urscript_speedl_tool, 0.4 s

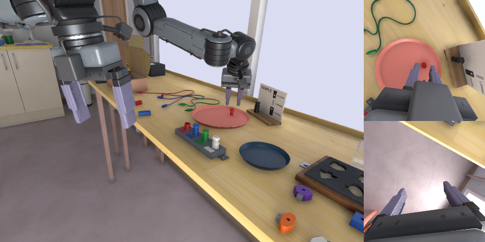R -137 148 350, 11 99 5, 93 -8 -37, 94. L 192 249 747, 7 94 32, 98 0 -21, 28. Base. Camera 312, 1 41 91, 100 -1 0

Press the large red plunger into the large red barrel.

speedl(in_tool([0.000, 0.000, 0.000, 0.00, 0.00, 0.00]), a=5) # right
rq_move(0) # right
speedl(in_tool([0.001, 0.000, 0.009, 0.01, -0.01, -0.01]), a=5) # left
rq_move(178) # left
set_base([0.000, 0.000, 0.000])
